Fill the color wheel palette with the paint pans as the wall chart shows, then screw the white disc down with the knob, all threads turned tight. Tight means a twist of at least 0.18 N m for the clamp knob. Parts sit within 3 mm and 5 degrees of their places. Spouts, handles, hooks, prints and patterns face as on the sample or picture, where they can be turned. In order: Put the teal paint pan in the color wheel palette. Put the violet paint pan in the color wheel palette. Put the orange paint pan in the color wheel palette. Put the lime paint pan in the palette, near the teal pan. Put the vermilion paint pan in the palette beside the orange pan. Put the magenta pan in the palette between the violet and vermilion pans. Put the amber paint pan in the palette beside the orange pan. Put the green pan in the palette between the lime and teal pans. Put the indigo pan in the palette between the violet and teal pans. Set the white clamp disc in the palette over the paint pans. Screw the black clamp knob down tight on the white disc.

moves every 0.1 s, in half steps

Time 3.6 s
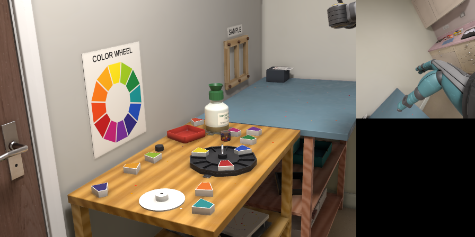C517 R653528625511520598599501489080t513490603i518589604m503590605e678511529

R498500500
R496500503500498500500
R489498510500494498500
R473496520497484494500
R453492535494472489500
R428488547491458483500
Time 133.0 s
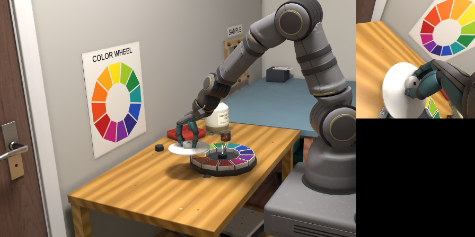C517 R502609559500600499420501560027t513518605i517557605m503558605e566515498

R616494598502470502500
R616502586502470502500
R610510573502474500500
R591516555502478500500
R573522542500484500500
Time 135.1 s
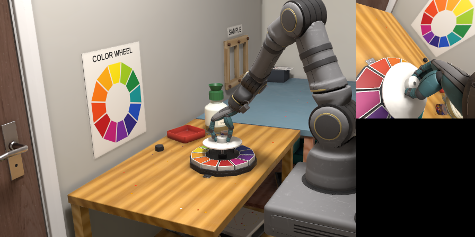C517 R528613576500600500409500542027t513518605i517557605m503558605e573516511

R498508498
R498510500
R500512500
R500512500
R500512500
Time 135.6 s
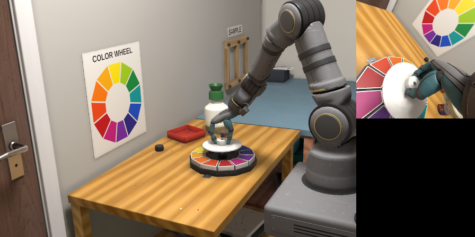C517 R528615575501600500409501542027t513518605i517557605m503558605e572516512

R500512500
R500514500
R500514500
R500514500
R500514500
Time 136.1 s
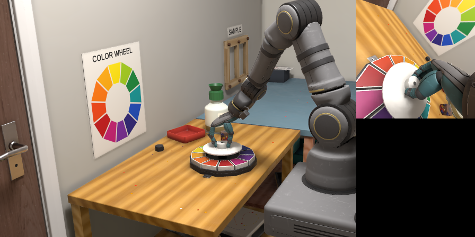C517 R528618575501600500409501542027t513518605i517557605m503558605e571517514

R500514500
R500514500
R500514502
R500514502
R498512500
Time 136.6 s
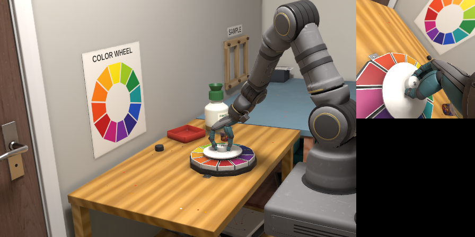C517 R528621575501600500409501542027t513518605i517557605m503558605e569518515

R498512500t501524493
R500514500
R500514500
R500512500
R500500500
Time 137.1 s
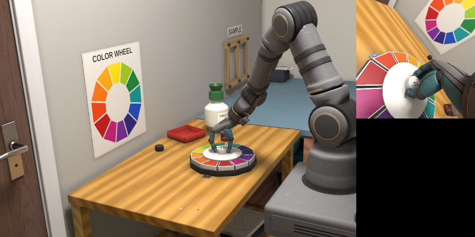C517 R528623575500600500409500542027t512517605i517557605m503558605e569519516

hold
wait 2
R500500502
hold
Rt501515496i500491497m500494498
R500498500t500503500i500498500m500499500
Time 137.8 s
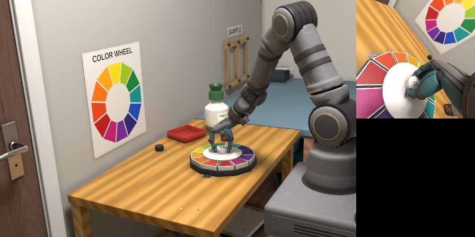C517 R528623575501600500409500542028t512517604i518557605m503558605e569519516

R500498500t500499500i500501500m500501500
R500496500t500499500i500502500m500502500
R500492500t500499500i500502500m500502500
R500482502t500498500i500502500m500503500
R498470502t501494500i500508500m500507500
R491460507500502500500t501490500i500513500m500512500
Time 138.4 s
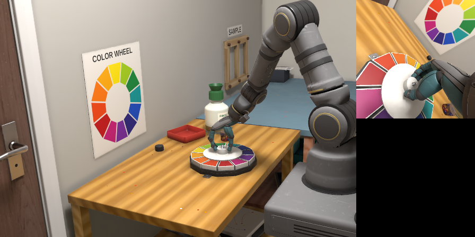C517 R528620575501600500409501542036t512513605i518561606m503562605e570518515

R478452515500506500500i500513500m501512500
R454450533500514500500
R431452551500520500500
R407460568500526500500
R392470577500532500500
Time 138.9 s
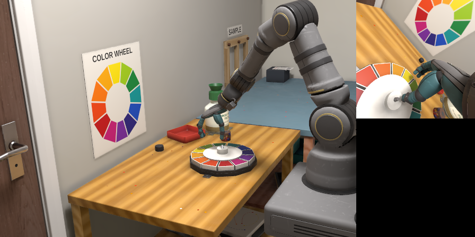C517 R519611582501600500413501550057t512505605i518574606m504574605e567518513

R383480582502534500500
R379490585502536500500
R378500587502536502500
R378512587502536502500
R380524587502536502500
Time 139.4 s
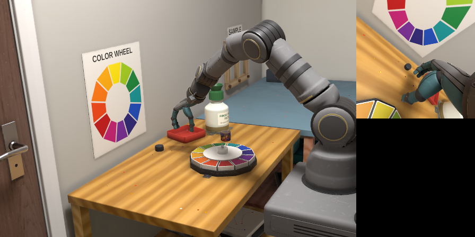C517 R496609599501600500428501569057t512504605i518574606m504574605e548532519

R385536580502534502500
R397550570500530502500
R415560555500524502500
R441564539500516502500
R463558524500510502500
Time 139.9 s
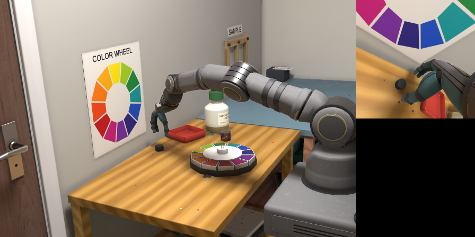C517 R476618613501600499443501582057t512504605i518574606m504574605e537559529

R482544513
R493528507
hold
R500506502
hold
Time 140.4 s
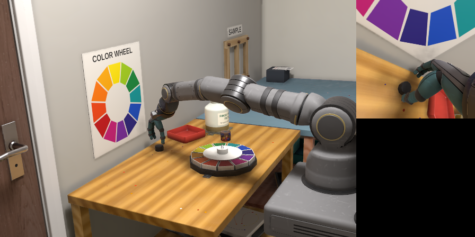C517 R474624614501600500444501583057t512504605i518574606m504574605e537566532

hold
hold
hold
R502512500t500504500i500496500m500496500
R502526498t500509500i500491500m500490500
R504538497500502500500t500511500i500489500m500488500
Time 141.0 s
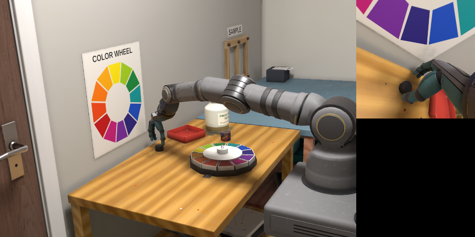C517 R474626614500600500444501583050t512508605i518570606m504570606e537567532

R502542498t500511500i500489500m500488500
R502532500t500510500i500488500m500487500
R502520500t500510500i500494500m500494500
Rt500504500i500494500
R502504500t500504499i500497499m500498499
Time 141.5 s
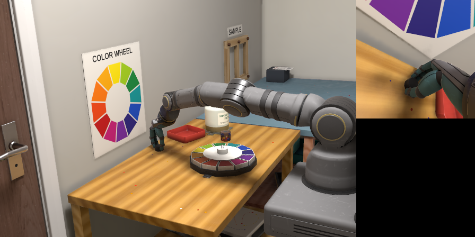C517 R474631614500600500445500583027t513518605i518558606m504558606e537569532

Rt501511497i499492498m500495498
Rt502519494i499488496m500493497
Rt502520494i499488496m500493498
R502500502t502521494i500486496m500491498
Rt501520494
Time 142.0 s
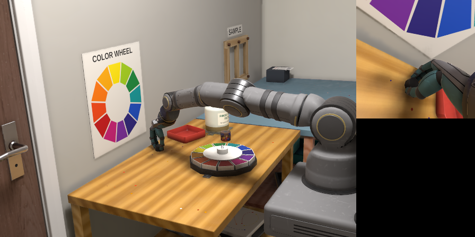C517 R474631614500600500445500583024t513520604i518555605m503557605e537569532

hold
hold
R501482494500496500500
R502462486502488502500e491456479
R503438465507470505500t501517495i498490497m501492497
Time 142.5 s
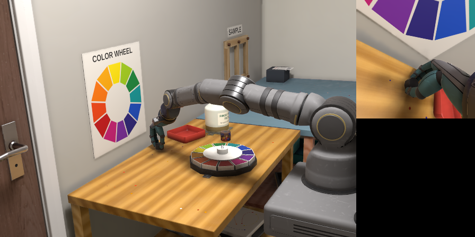C517 R475628613500600500442500582023t513520604i519555605m503556606e537566531

R507426438511450508500t500514496i499492497m501493497
R515428413518430513500
R520436392524414515500m500494498
R525448385530402514500t500517496i499490498m500493498
R528452387536398513500t501519495i499489497e618400521
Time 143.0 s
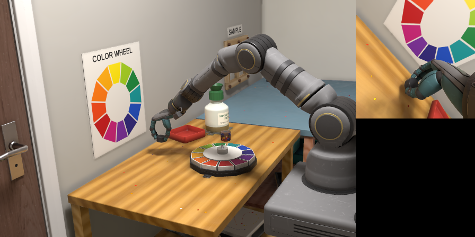C517 R478616596488599511411485542024t513519604i518555605m504556606e548539527

R533458396538396509500t501521494i499488496m500492497
R541464407539396506500
R549472420536394499500
R558478431533394493500
R566484442528396484500
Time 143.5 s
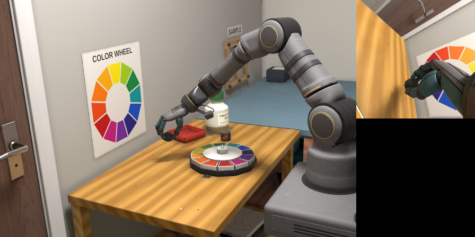C517 R486609579475594523407483469023t513519604i518555605m503556605e563528528

R573488451525396476500
R579490462520396469500
R585494473515398463500
R591498484508398460500
R596502496502398457500
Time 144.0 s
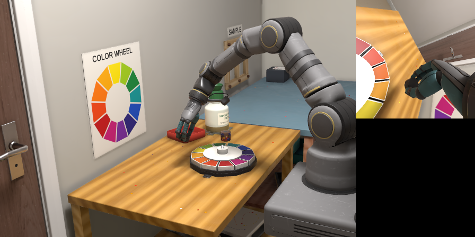C517 R501608571479596518449505414023t513519604i518555605m503556605e564528529

R602504507496398458500
R607506514492400459500
R606510521489406465500
R601514525488414472500
R587518525489428477500
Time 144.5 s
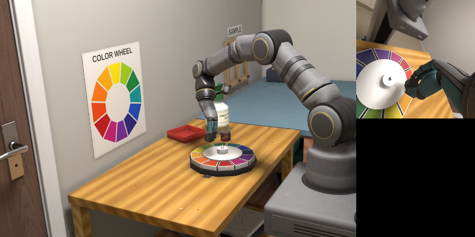C517 R521610573494600504513505401023t513519604i518555605m503556605e560536535

R572520524491442483500
R549520517494462489500
R530516512497478494500t500518495i499490497
Rt500515497i499492498m501493498
R507504503500496498500
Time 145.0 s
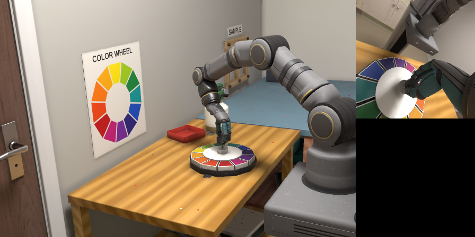C517 R529613576499600500535501406024t512519604i518555605m503556606e558540538

hold
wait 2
R500500500
R502504502
R502508502
R502510502
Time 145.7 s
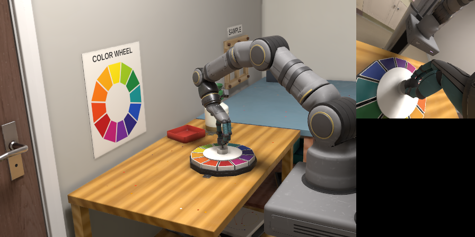C517 R530614576500600500535500406024t512519605i518555605m504556606e558540538

R502512502
R500512500
R500514500
R500514500
R500514500t501516496i499491497m500493497
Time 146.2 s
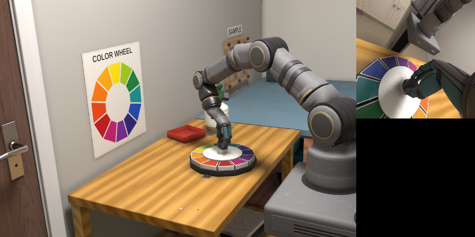C517 R530617576500600500535500406024t512519605i518555605m504556606e558541539

hold
R500506502t501517495i499490497
Rt501519494i500489497m500492497
R500500500t501521494i500488497
hold
Ri499488496m501491497
hold
R500500502
hold
R500500502500502500500t502525492i499486495m500490497
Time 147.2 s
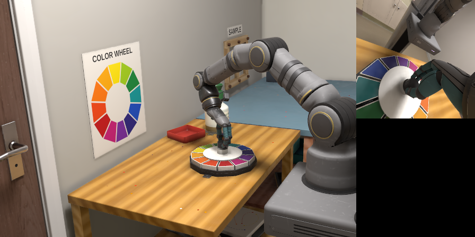C517 R530617576500600500535500406023t512519604i518555605m504556605e558541539

R496500501500516500500t502529490i499483494m500489496
R494500501500536500500t503529489
R494500499500564500500t502526492i500485495
R494500499502590500500t502528490i500483494
R494500499502618500500
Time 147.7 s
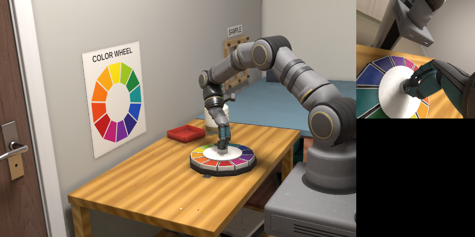C517 R530617576500600500507500400023t513520604i518555605m503556605e561540539

R494500501500640500500
R494500501500652500500
R494500503498658500500
R495500505500660500500
R495500505500660500500t500529489i498483493m501488495
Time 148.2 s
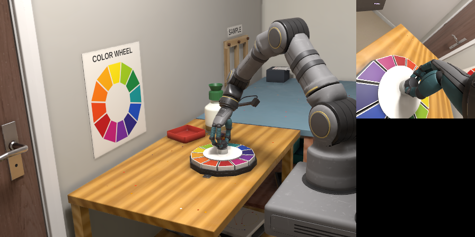C517 R529617575501600500421501439023t514520604i519554605m503556605e571528532

R495500507500660500500
R497500507500660500500
R499500508500660500500m500490496
R501500508500652500500
R503500506500622500500
